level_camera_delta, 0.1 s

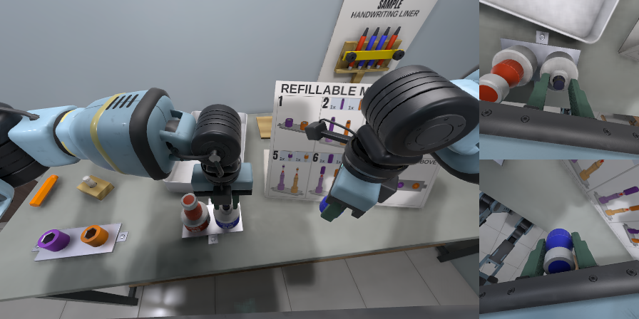R 178 313 161, 1 100 1, 57 -1 82, 39. L -32 383 199, 0 100 0, 100 0 3, 32. Base. Camera 1243, 0 75 66, 100 0 0

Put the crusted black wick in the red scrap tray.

R500500500500500500491 L500500500500500500479 B500500500
